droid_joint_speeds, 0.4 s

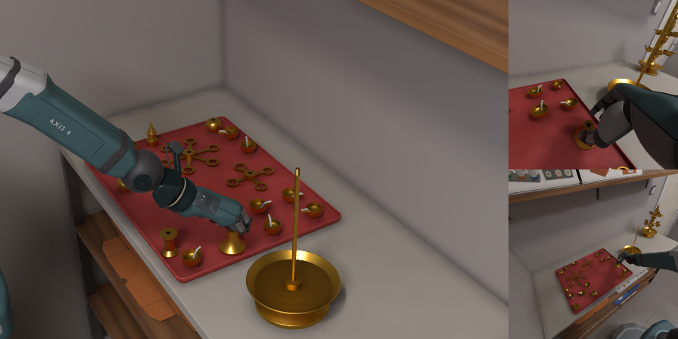R joints 23 8 127 -2 46, 558 -171 61, 45 28 -85, 53 -85 0, 21, tips 15 21 124, 15 72 126, 7 43 74. Torso joints 491. Base. Camera -29 -1129 930, 46 70 -55, 83 -55 0

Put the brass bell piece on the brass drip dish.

[0.00, 0.06, 0.03, -0.09, 0.00, 0.78, 0.000, 0.000, 0.000, 0.000, 0.000, 0.000, 0.000, 0.000, 0.000, 0.000, 0.000, 0.000, 0.000]
